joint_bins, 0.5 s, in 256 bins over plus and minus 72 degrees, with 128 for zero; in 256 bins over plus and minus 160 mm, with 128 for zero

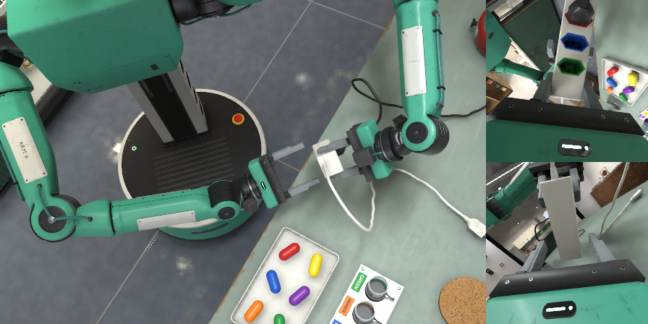R joints 65 -3 -100 80 -134 -22 -126, 447 354 124, -9 98 15, 81 16 -56, 76. L joints -54 106 39 94 157 -81 117, 484 395 190, -22 -82 -53, 81 15 -56, 48. Torso joints 592. Camera 905 268 1208, -42 -4 -91, 23 96 -15

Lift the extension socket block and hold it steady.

129 110 128 109 129 128 132 176 128 128 128 128 128 128 128 87 128
